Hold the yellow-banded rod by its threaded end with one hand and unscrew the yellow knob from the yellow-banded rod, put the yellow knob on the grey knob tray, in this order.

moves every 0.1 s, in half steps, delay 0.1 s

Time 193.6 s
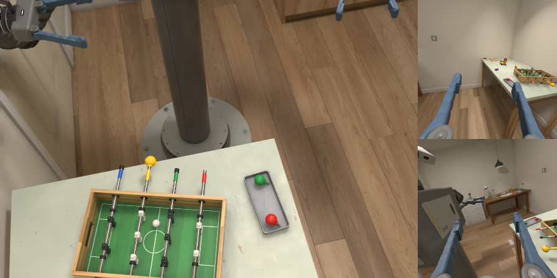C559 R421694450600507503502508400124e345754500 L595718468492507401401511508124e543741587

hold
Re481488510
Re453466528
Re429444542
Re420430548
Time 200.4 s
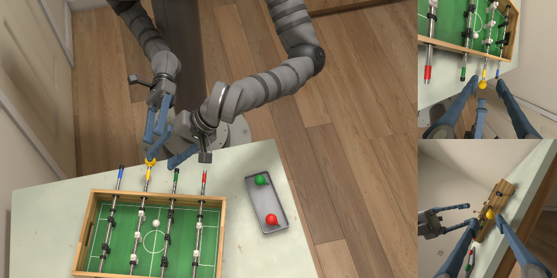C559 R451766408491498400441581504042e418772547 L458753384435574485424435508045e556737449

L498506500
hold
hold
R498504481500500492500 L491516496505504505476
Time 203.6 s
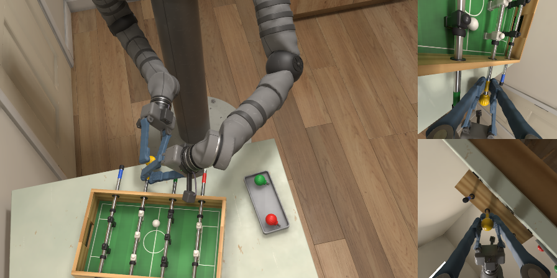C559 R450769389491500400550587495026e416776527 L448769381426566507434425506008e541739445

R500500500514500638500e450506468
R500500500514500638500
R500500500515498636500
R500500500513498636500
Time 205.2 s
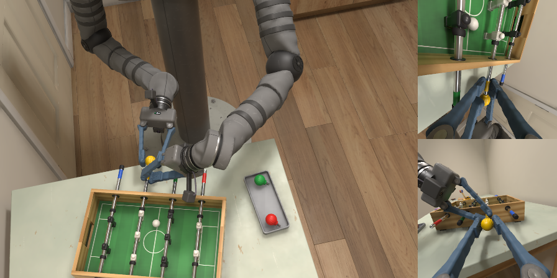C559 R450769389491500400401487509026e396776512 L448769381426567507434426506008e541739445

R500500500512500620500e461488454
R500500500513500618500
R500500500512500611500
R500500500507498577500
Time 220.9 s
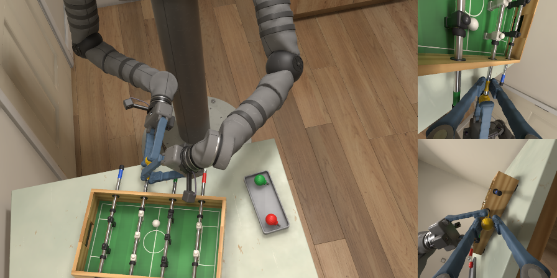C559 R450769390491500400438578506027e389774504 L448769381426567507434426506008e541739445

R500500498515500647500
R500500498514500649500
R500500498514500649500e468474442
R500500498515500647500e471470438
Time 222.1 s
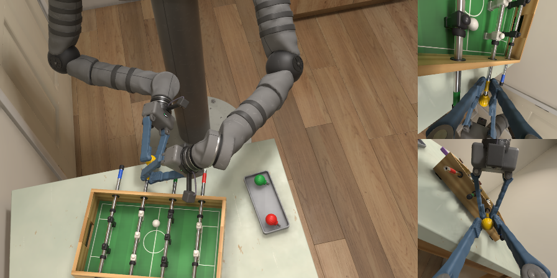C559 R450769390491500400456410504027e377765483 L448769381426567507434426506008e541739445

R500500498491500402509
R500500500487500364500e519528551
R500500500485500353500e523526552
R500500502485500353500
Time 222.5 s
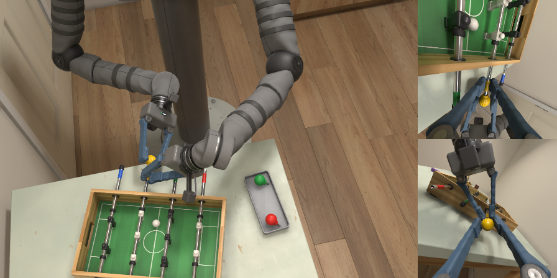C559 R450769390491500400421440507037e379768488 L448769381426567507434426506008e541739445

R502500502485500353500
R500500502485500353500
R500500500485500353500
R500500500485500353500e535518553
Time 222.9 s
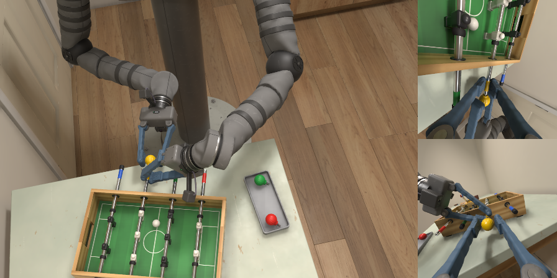C559 R450768390491501400404525509036e384772498 L448769381426567507434426506008e542739445

R500500500485500353500e536516549
R500500502485502353500e539514548
R500500502485502353500
R500500500485502353500
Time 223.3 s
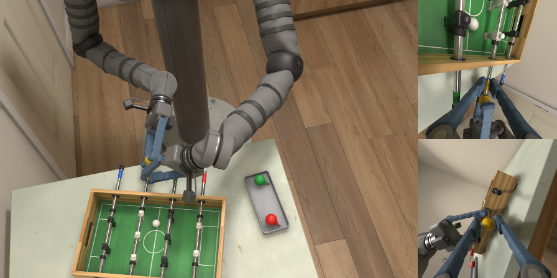C559 R450769390491501400459591504036e391775507 L448769381426567507434426506008e542739445

R500500500484500353500
R500500500484500353500e543506544
R500500502485500353500e542504540
R500500500485500353500e545502539
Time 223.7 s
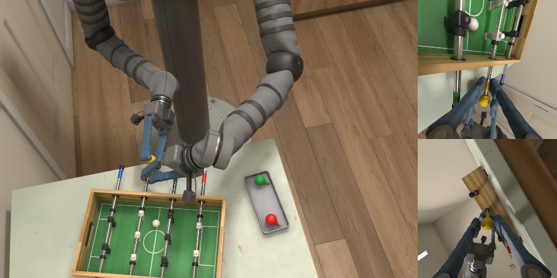C559 R450768390491500400546589496036e399777516 L448769381426567507434426506008e542739445

R500500500485500353500e547500537
R500500500485500353500e547498537
R500500502485500353500e548496535
R500500500485500353500e546494533
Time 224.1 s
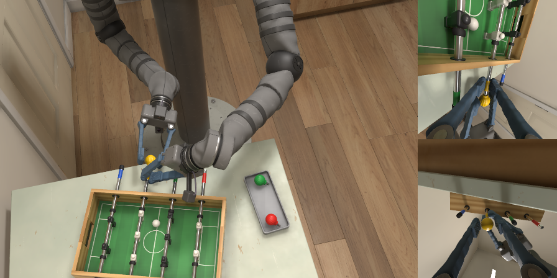C559 R450769390491500400598520491036e407777522 L448769381426567507434426506008e542739445

R500502500485500353500e546494531
R500500500485500353500e545492526
R500500500486500368465e540492523
R500500500494500452500e515498507
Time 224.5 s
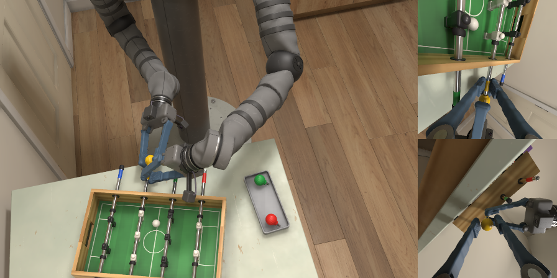C559 R450769390491500400576436493036e415776528 L448769381426567507434426506008e542739445

R500500500504500546500e483504492
R500500500511500617500e462508479
R500500500513500642500e455508474
R500500500515500647500e453506471
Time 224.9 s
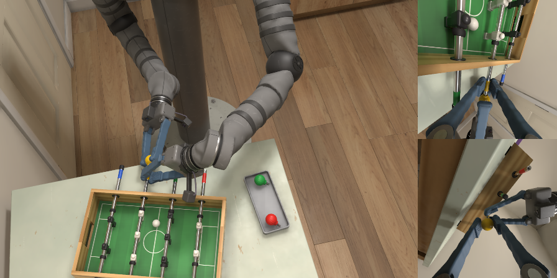C559 R450769390491500400578437493026e415776528 L448769381426567507434426506008e541739445

R500500500515500647500e452506467
R500500500515500647500e451504464
R500500500514500649500e451502462
R500500500514500649500e451500461
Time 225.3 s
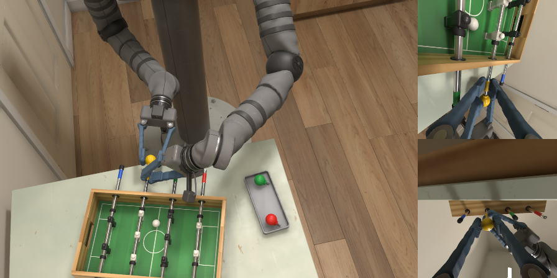C559 R450769390491500400597522491026e407777522 L448769381426567507434426506008e541739445

R500500500515500647500e452498459
R500500500515500647500e452496457
R500500500515500647500e455494455
R500500498515500647500e455492453
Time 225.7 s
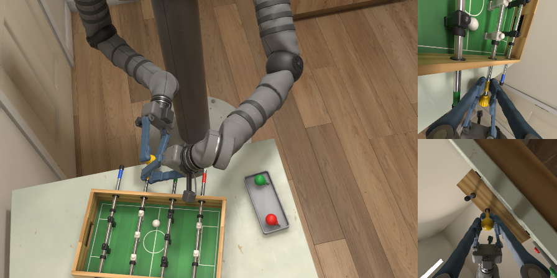C559 R450769390491500400543590496026e398777515 L448769381426567507434426506008e541739445

R500500498515500647500e456490451
R500500498516500647500e458488450
R500500500516500647500e458486448
R500500500515500647500
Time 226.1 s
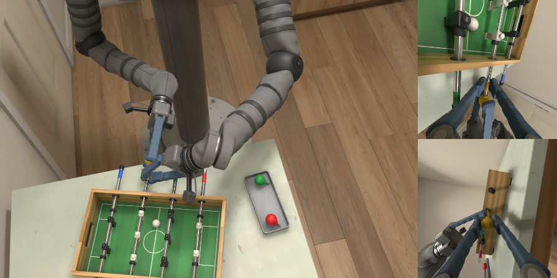C559 R450769390491500400457590504026e391775507 L448769381426567507433426506008e541739445

R500500500514498649500
R500500498514498649500
R500500498515500647500
R502500500515500647500e470474442
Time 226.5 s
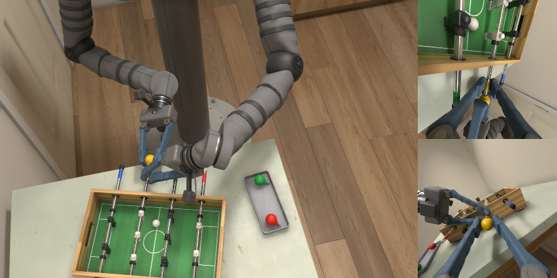C559 R450769390491500400403522509026e384772498 L448769381426567507433426506008e541739445

R500500500515500647500e470472440
R500500500515498647500e471468438
R500500498514498638500e476470443
R500500498511500597500
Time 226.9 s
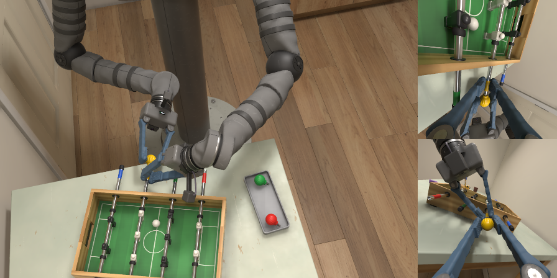C559 R450769390491500400422437507026e379768488 L448769381426567507434426506008e541739445

R500500498505500550500
hold
hold
hold
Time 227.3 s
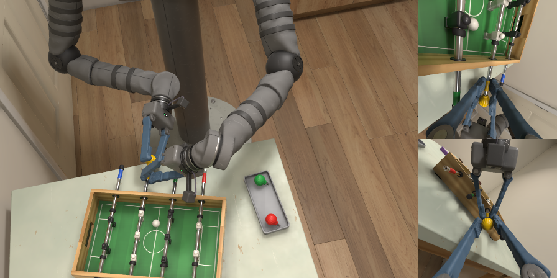C559 R450769390490500400456410504026e377765483 L448769381426567507434426506008e541739445

R502500500495498450510
R502500500492498400509
R502498500487500364500
R500500500487500356500e527528555
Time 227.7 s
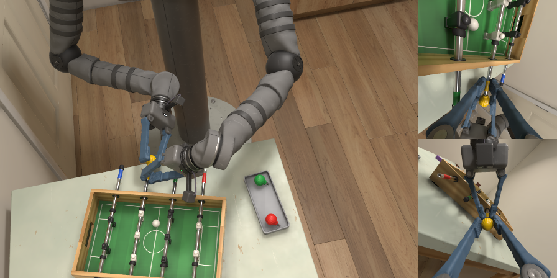C559 R450769390491500400435424506026e378766486 L448769381426567507433426506008e541739445

R500500500485500353500e527526555
R498500502485500353500e527524553
R500500502485500353500e533522556
R500500502485500353500e535520555
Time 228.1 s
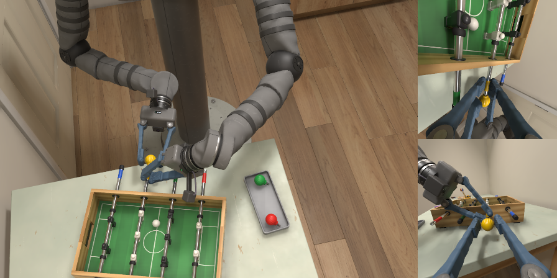C559 R450769390491500400400502509035e383771496 L448769381426567507434426506008e542739445

R500500502485502353500e537518553
R500500500486502351500
R500500500485502353500
R500500500484500353500
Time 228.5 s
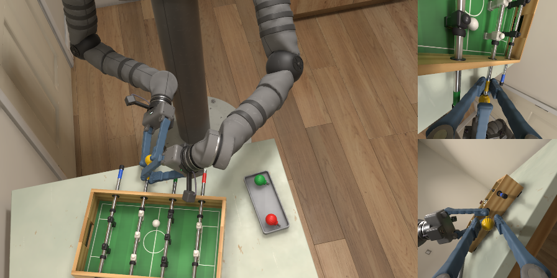C559 R450768390491501400440580506035e389775505 L448769381426567507434426506008e542739445

R500500502484500353500e541510548
R500500502485500353500e541506544
R500500500485500353500e544504543
R500500500485500353500e548504541
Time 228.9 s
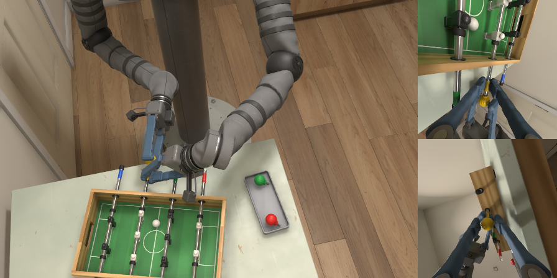C559 R450768390491500400525597498035e397777514 L448769381426567507434426506008e542739445

R500500500485500353500e549502539
R500500500485500353500e547500539
R500500500485500353500e548498535
R500500500485500353500e548496535
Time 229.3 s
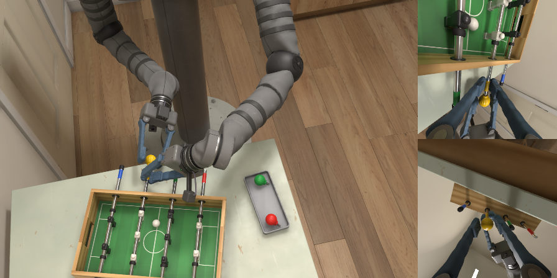C559 R450768390491500400591541492035e405777521 L448769381426567507434426506008e542739445

R500500500485500353500e546494531
R500500502485500353500e544494530
R500500502485500353500e545492528
R500500500486500368465e529494517
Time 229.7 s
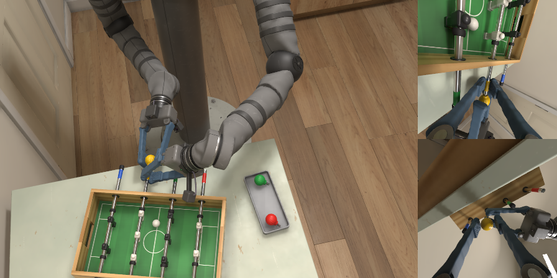C559 R450768390491500400589454492035e413776527 L448769381426567507434426506008e542739445

R500500500494500452500
R498500500504500546500e473506484
R500500500511500617500e457508474
R500500500513500642500e452508469
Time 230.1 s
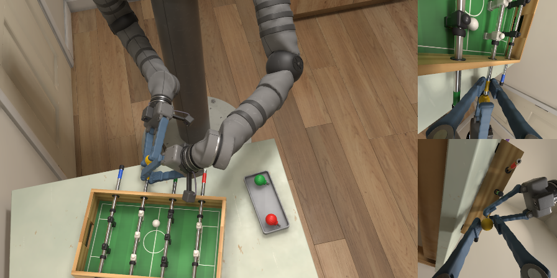C559 R450769390491500400564423494027e416776528 L448769381426567507433426506008e542739445

R502500500515500647500e452506467
R500500500515500647500e452504465
R500500500515500647500e453502463
R500500500515500647500e453500461
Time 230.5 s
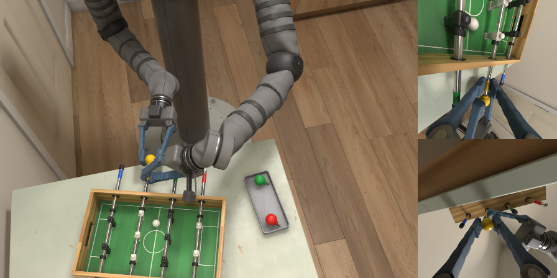C559 R450769390491500400600500491026e407777523 L448769381426567507434426506008e542739445

R500500500515500647500e454498459
R500500500515500647500e454496457
R500500500514500649500e455494455
R500500500514500649500e455492453
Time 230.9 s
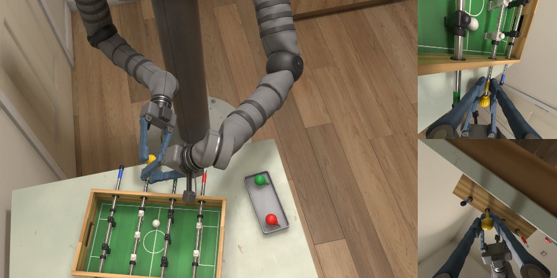C559 R450769390491500400562578494026e399777516 L448769381426567507434426506008e542739445

R500500500514500649500e456490451
R500500498515500647500e458488450
R500500498515500647500e460486448
R500500498515500647500e460484448
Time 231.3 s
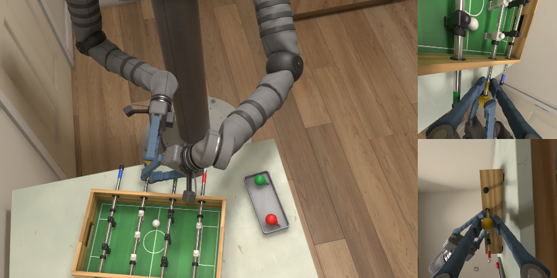C559 R450769390491500400478597502026e391775508 L448769381426567507434426506008e541739445

R500500500515500647500e461482446
R500500500515498647500
R502500500515498647500
R502500498515498647500
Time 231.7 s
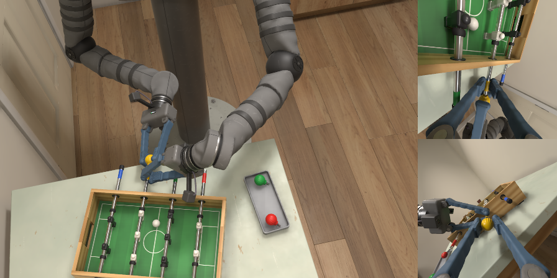C559 R450769390490500400410543509026e384772498 L448769381426567507433426506008e541739445

R502500498515498647500
R500500498515498647500e471470438
R500500500515498647500e471466436
R500500500514498638500e475466439
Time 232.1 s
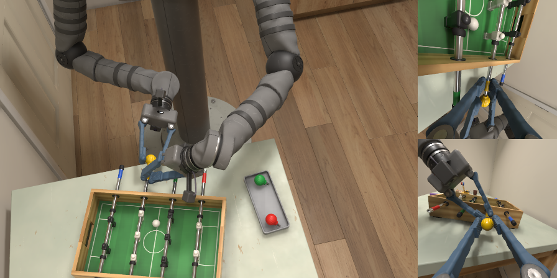C559 R450769390490500400410457509026e380768489 L448769381426567507433426506008e541739445

R500500498511498599500
hold
hold
hold
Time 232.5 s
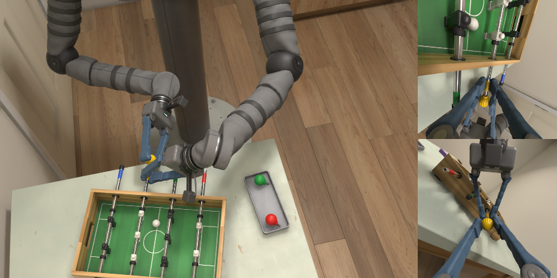C559 R450769390491499400455411505026e377764481 L448769381426567507434426506008e541739445

R500500500502500500500
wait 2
R500500500497500450510
R502500500492498400509
R502500500488498362500
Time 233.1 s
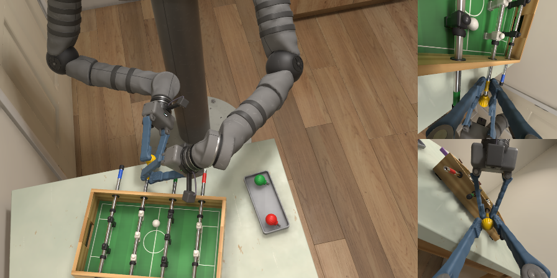C559 R450769390491499400451413505026e377764482 L448769381426567507433426506008e541739445

R500500500487500354500
R500500500485500353500e525528555
R500500502485500353500e527524553
R500500502485500353500e527522553
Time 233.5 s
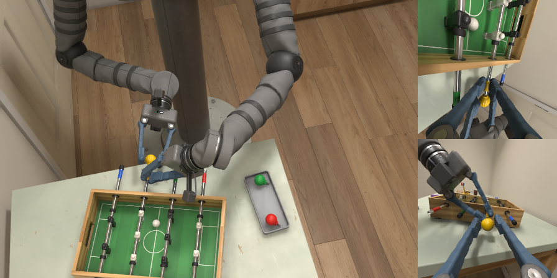C559 R450768390491500400402481509035e381770492 L448769381426567507434426506008e542739445

R500500502485500353500e533522556
R500500500485500353500e535520555
R500502500485500353500e537518553
R500502500485500353500e540516552
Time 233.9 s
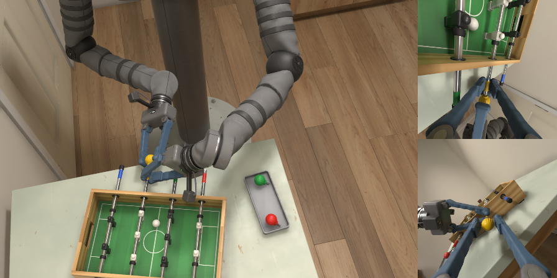C559 R450768390491500400424565507035e386773501 L448769381426567507434426506008e542739445

R500500502485500353500e542514550
R500500502485500353500e543512548
R500500502485500353500e545510547
R500500500485500353500e547508545
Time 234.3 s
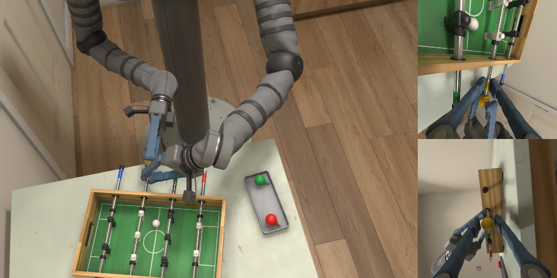C559 R450768390491500400503600500035e393776510 L448769381426567507434426506008e542739445

R500500500485500353500e548504543
R500500500485500353500e548502541
R500500500485500353500e549500539
R500500500485500353500e549500538
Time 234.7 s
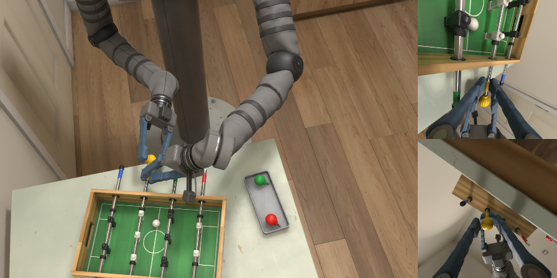C559 R450768390491500400580560493035e401777518 L448769381426567507434426506008e542739445

R500500500485500353500e548498535
R500502502485500353500e546496533
R500500502486500351500e546494531
R500500500486500351500e545492528
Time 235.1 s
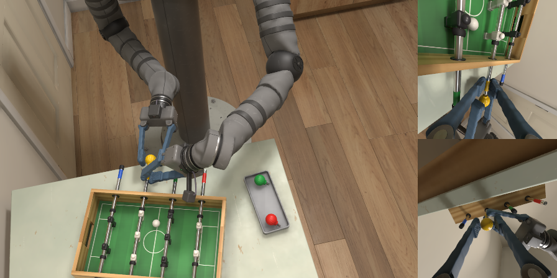C559 R450768390491500400596475491035e410777525 L448769381426567507433426506008e542739445

R500500500488500370465
R500500500496500454500
R500500500504500548500
R498500500511500617500e462506477
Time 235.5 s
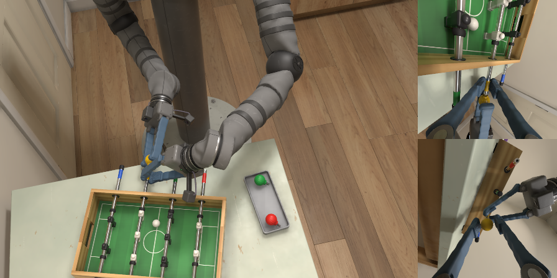C559 R450769391491500400555416495032e417775529 L448769381426567507434426506008e542739445

R500498500513500642500e451508471
R500498500515500647500e450506468
R500498500515500647500e450504466
R500498500515500647500e452502465 L500502500
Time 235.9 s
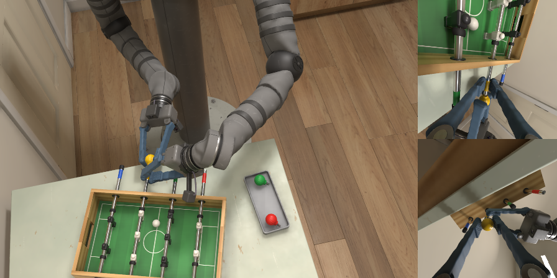C559 R450769391491500400597478491027e410777525 L448769381426567507434425506008e541739445

R500498500515500647500e451502462
R502498498515498647500
R500498498515498647500
R500498498515498647500
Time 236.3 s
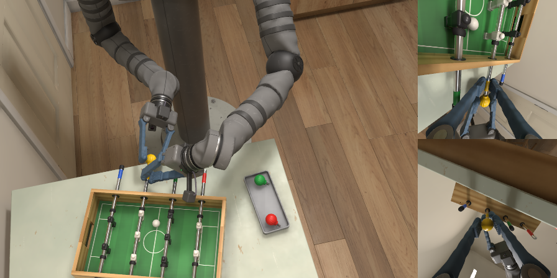C559 R450769391490500400578562493026e401777518 L448769381426567507434425506008e542739445

R500500500514500649500e453494453
R502500500514500649500e454490449
R502500500514500649500e454488447
R502500500515498647500
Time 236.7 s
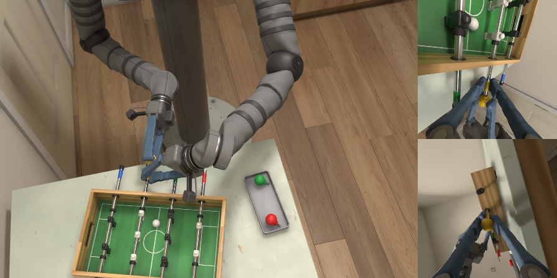C559 R450769391490500400500600500026e393776510 L448769381426567507434425506008e542739445

R502500500515498647500
R502500500515498647500
R502500500515500647500e463480445
R502500500515500647500e464478441
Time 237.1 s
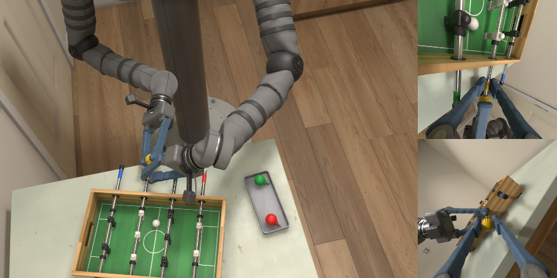C559 R450768391491500400422562507026e386774502 L448769381426567507434426506008e542739445

R500500498515500647500
R500500498515500647500
R500500498515500647500
R500500500515500647500
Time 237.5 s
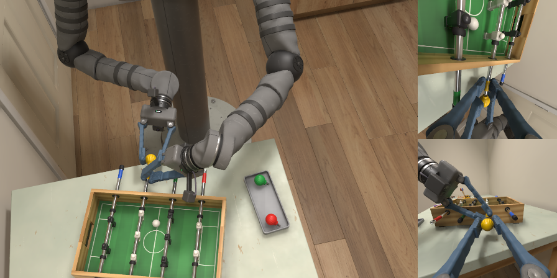C559 R450768391491500400403478509026e381769492 L448769381426567507434426506008e542739445

R500500500514500638500e476468441
R500500500509500598500e483474457
R500500500505500550500
R500500500
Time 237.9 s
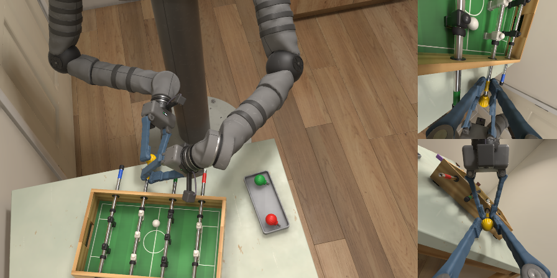C559 R450769391491500400450414505026e377764482 L448769381426567507434426506008e542739445

hold
hold
R500500500495500450510
R500500500490500399500
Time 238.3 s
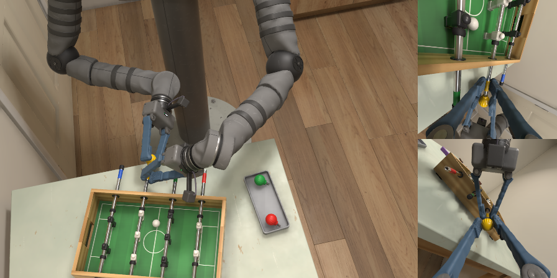C559 R450769391491500400456410504026e377764481 L448769381426567507434426506008e542739445

R500500500487500364500
R500500500485500355500
R500500502485500353500e522526556
R500500502485500353500e525524555
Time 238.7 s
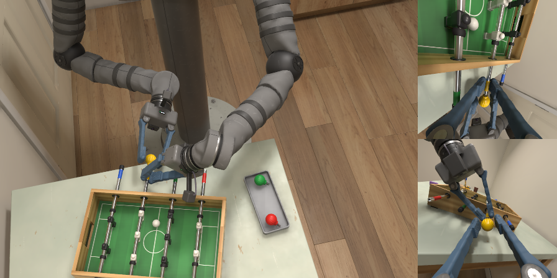C559 R450768390491500400409459508036e380769490 L448769381426567507434426506008e542739445

R500500502485500353500e527522553
R500500502485500353500e533522554
R500500500484500353500e537520555
R500500500484500353500e537518553
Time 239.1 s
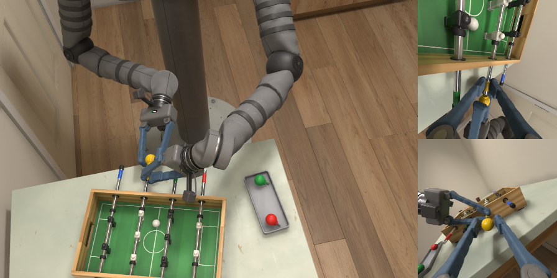C559 R450768391491501400411546508036e385773499 L448769381426567507434426506008e542739445

R500502500485500353500e540516552
R500502502485500353500e542512550
R500500502485500353500e544510549
R500500500485500353500e545508547
